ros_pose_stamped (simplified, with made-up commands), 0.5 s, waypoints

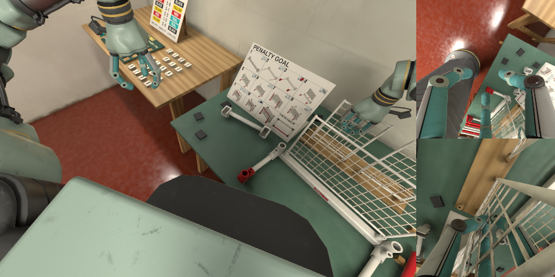R 645 -340 180, 1 0 -100, -86 50 -1, 0, tips 0 -5 146, 5 3 146, -5 3 145. L 405 330 399, 0 0 -100, 91 41 0, 55, tips 0 36 147, 31 -18 147, -31 -18 147. Base. Head 20 56. Camera 94 25 701, 52 19 -83, 34 -94 0
right_pose: {position: {x: 0.6453, y: -0.3402, z: 0.1796}, orientation: {x: -0.498, y: 0.867, z: -0.004, w: 0.004}}
right_gripper: {position: 0.0000}
right_thumb: {thumb_x: 0.0000, thumb_y: -0.0046, thumb_z: 0.1457}
right_index: {index_x: 0.0052, index_y: 0.0027, index_z: 0.1458}
right_middle: {middle_x: -0.0052, middle_y: 0.0029, middle_z: 0.1455}
left_pose: {position: {x: 0.4051, y: 0.3302, z: 0.3988}, orientation: {x: -0.544, y: -0.839, z: 0.001, w: 0.001}}
left_gripper: {position: 0.0554}
left_thumb: {thumb_x: 0.0000, thumb_y: 0.0356, thumb_z: 0.1470}
left_index: {index_x: 0.0311, index_y: -0.0180, index_z: 0.1468}
left_middle: {middle_x: -0.0310, middle_y: -0.0176, middle_z: 0.1466}
base: {forward: 0.0000, left: 0.0000, turn_left: 0.000}
head: {pan: 0.350, tilt: 0.976}

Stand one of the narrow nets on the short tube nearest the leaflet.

right_pose: {position: {x: 0.6411, y: -0.2596, z: 0.2966}, orientation: {x: -0.712, y: 0.702, z: 0.000, w: 0.004}}
right_gripper: {position: 0.0233}
right_thumb: {thumb_x: 0.0000, thumb_y: 0.0152, thumb_z: 0.1325}
right_index: {index_x: -0.0197, index_y: -0.0114, index_z: 0.1252}
right_middle: {middle_x: 0.0182, middle_y: -0.0105, middle_z: 0.1261}
left_pose: {position: {x: 0.4047, y: 0.3303, z: 0.3989}, orientation: {x: -0.544, y: -0.839, z: 0.000, w: 0.001}}
left_thumb: {thumb_x: 0.0000, thumb_y: 0.0356, thumb_z: 0.1469}
left_index: {index_x: 0.0311, index_y: -0.0181, index_z: 0.1469}
left_middle: {middle_x: -0.0315, middle_y: -0.0178, middle_z: 0.1467}
head: {pan: 0.349, tilt: 0.976}
